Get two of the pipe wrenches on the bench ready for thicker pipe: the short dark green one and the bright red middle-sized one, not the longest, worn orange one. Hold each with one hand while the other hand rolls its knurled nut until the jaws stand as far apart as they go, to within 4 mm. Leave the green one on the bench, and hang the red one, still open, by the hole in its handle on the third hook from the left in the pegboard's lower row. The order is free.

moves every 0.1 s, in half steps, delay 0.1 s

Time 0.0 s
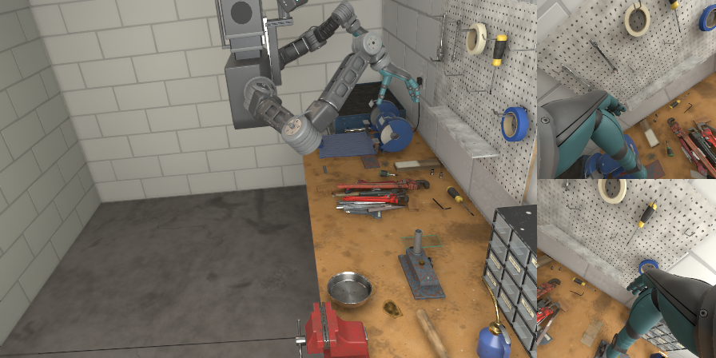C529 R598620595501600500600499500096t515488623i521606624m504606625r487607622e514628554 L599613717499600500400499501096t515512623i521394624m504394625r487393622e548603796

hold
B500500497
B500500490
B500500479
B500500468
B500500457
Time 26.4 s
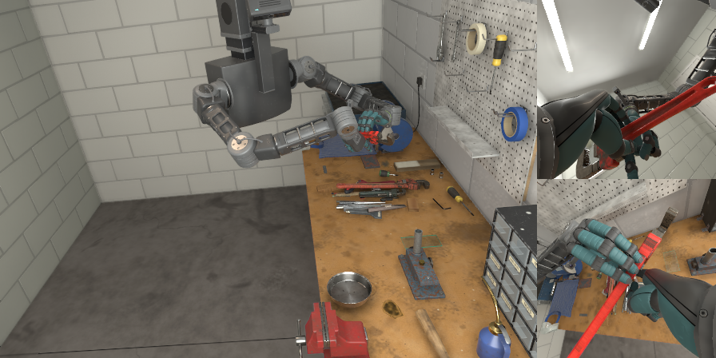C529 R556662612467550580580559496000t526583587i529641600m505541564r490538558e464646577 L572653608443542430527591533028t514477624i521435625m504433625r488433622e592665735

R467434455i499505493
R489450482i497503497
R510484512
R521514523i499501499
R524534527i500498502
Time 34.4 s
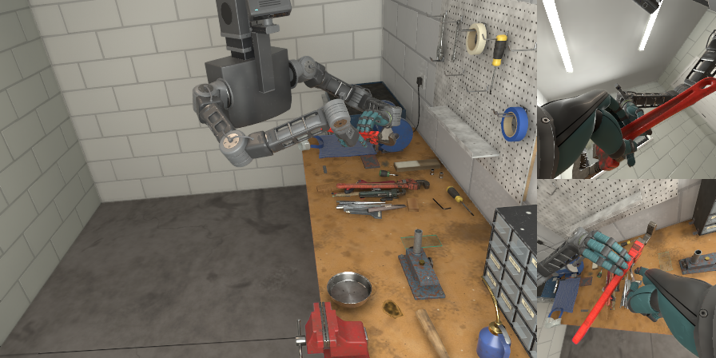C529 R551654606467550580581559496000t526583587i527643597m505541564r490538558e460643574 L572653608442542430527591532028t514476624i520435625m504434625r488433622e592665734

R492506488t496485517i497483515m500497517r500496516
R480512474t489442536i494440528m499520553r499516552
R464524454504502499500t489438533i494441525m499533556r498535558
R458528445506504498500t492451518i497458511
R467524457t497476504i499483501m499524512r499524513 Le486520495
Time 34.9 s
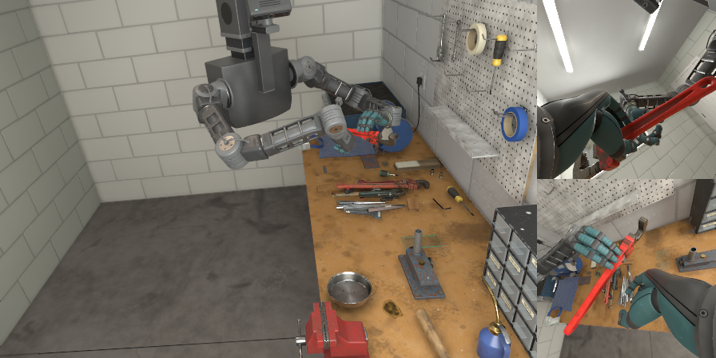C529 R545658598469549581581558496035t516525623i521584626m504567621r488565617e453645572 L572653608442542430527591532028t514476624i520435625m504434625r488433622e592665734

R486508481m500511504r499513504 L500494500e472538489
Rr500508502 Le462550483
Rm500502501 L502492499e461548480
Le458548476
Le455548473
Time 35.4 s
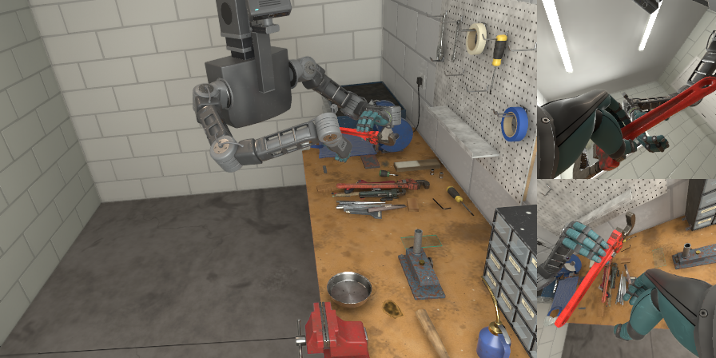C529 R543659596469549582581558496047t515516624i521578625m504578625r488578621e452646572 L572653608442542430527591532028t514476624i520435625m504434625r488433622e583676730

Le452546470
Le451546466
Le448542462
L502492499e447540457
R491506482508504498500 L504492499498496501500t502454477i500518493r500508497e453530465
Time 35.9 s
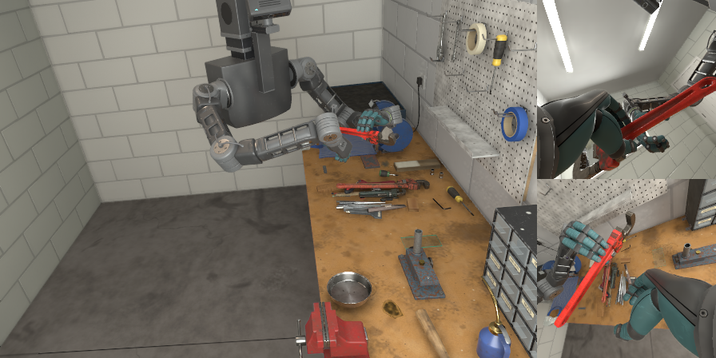C529 R543659596469549582581558496047t515516624i521578625m504578625r488578621e452646572 L572653608442542430527591532028t514476624i520435625m504434625r488433622e570687721

R473518449520512497500 L510494499498492501500e469520486
R458528422531522493500 L516496500497484505500e479512508
R458528414542528493500 L527494499496476507500
R460526416545530492500 L533494499495468512500
R465526418548530495500 L538494502495464514500
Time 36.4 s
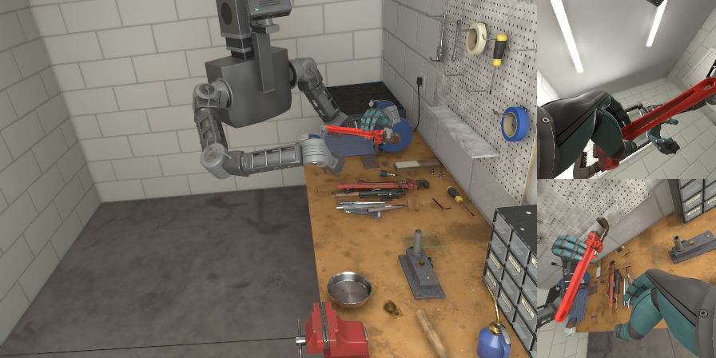C529 R535664580487525596583555497047t515516624i521578625m504578625r488578621e440654572 L577653608452538421516593534028t513477624i521435625m504434625r487433622e563692722

R467524424549530497500 L540494501496462516500
R471524431549530499500 L540494501494462516500
R479522439549528499500 L540494501492462517500i499517495r501507498
R486520448550528501500 L538494504492462517500
R495518460551528503500 L539494506493464519500
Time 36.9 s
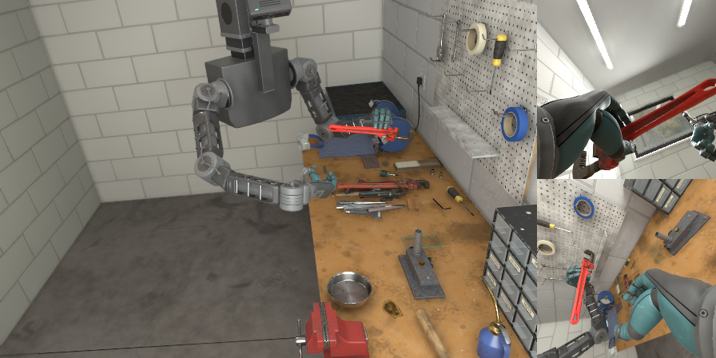C529 R530668562514479597584555500047t515516624i521578625m504578625r488578621e435662576 L588652607478528406489595531028t513477624i521435625m504434625r487433622e551696726

R502516468551526505500 L539494508493464519500
R509512473551526505500 L539496508491464519500e455510504
R510510476552524506500 L538496508489466520500t505453477i500517493e465508508
R510510476552524508500 L538496508489466522500
R511512480552524508500 L536496509489466522500
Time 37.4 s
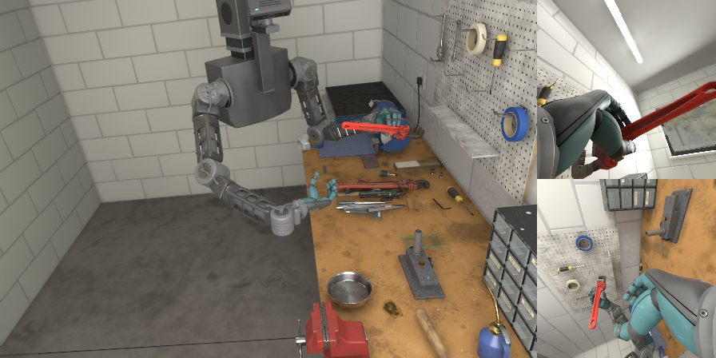C529 R532670555533444576582558507047t515516624i521578625m504578625r488578621e432670582 L598652609500520402467592518028t512477624i521436625m504434625r487432622e541698727

R511510478552524508500 L538496510489466522500
R509510481552522508500 L536498511487468522500
R511508480553520510500 L537498513487468522500
R512508482553520510500 L534498511487468522500e523494525
R510506483553520510500 L535498513487468522500t507453477i499516494e540490532
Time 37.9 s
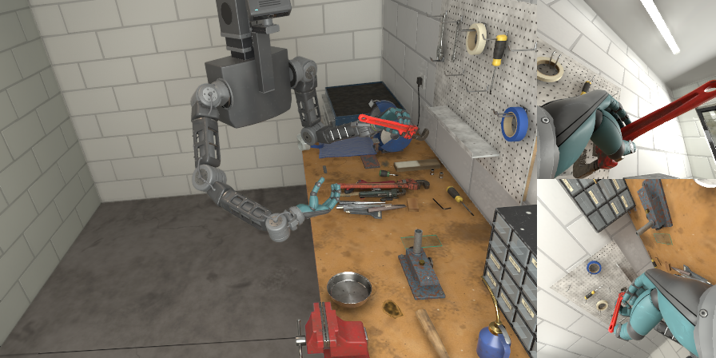C529 R534671549549421538579558518047t515516624i521578625m504578625r488578621e426678589 L608653612525513404446584497027t512477624i521436625m504433625r487432622e537699727

R511508487555520510500 L535502515487468522500e534492520
R509508487555518512500 L533504516487468522500e512498497
R510512493553518512500 L533504516487468522500e507500488
R510514499553518512500 L533502516486468525500e512500484
R509516504553518512500 L531502516486468525500e516500481
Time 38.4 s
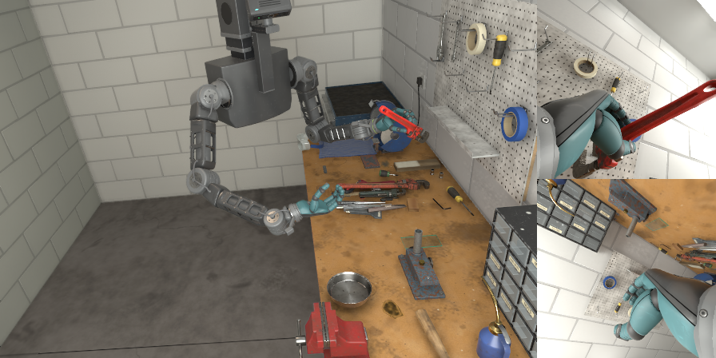C529 R537674544559420491578554533047t515516624i521578625m504578625r488578621e418684597 L617654616548510413435570472027t512476624i520435625m504433625r487432622e541698727

R510516506553516512500 L531504516486468523500e511500474
R510516506553516512500 L530504517486468523500e515500471
R510516506554516514500 L530504517486468523500t508453476i500517494e521498471
R510516508556516514500 L528506517486468523500e518498466
R510512506554514514500 L527506515486468523500e519496464
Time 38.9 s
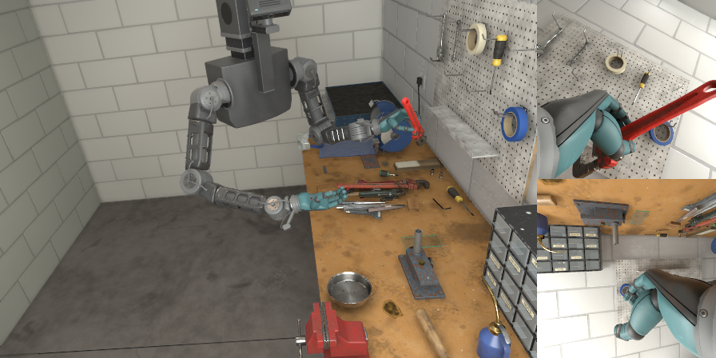C529 R539679544563442449578544545047t515516624i521578625m504578625r488578621e410685601 L625657621568512428433551446027t512476624i521435625m504433625r487431622e545698721

R511512503553514512500 L525506516486468523500t509454477e525494464
R511512503554514514500 L526506518487468522500e524494460
R511514503554516514500 L526506518487468522500e522492459
R509512502554516514500 L523508516486468523500e528488459
R511512501554514514500 L521506517485468521500e532484460
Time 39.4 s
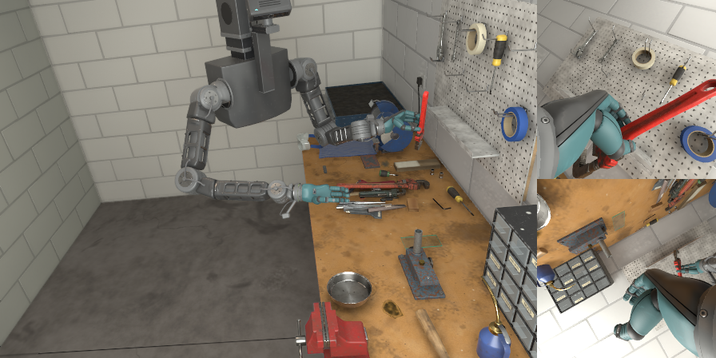C529 R541684544559480422580529553047t515516624i521578625m504578625r488578621e408681596 L632660626582520447443531424027t513475624i521434625m504432625r487431622e551696711

R513512501554514514500 L522506519487468520500e530484458
R512512497554514516500 L519508516487468522500e527484455
R511514501554514516500 L519508516487466522500e515484448
R509514504552512517500 L519506516487466522500
R509518510552512517500 L517506516489466520500
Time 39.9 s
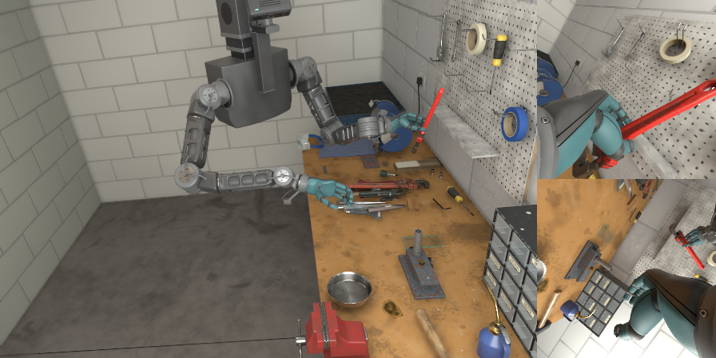C529 R544689545550525417583515554047t515516624i521578625m504578625r488578621e412672585 L637664631590532469463513408027t513475624i521434625m504432625r487431622e556692699

R508520512553512519500 L515508517489466520500t510455477i499520493m501512495r501509497
R507522517555514518500 L513508515489466520500
R507524519555514518500 L513504515491468519500
R507526517553512519500 L510502512492474517500e496480449
R507526517553510521500 L508500508495480512500
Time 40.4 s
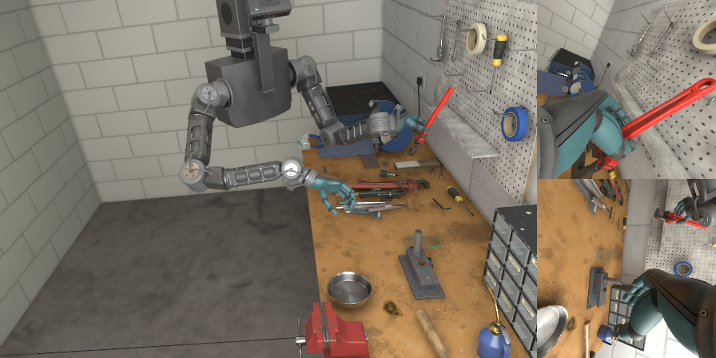C529 R545697550534567434587504549047t515516624i521578625m504578625r488578621e420668580 L640667636589545491489501401027t515474624i520433625m504432625r487431622e555687685

R507528517553510521500 L502500501498488507500
R507528517553512521500
R509530516552510523500
R508530514552510523500
R508528514550508522500
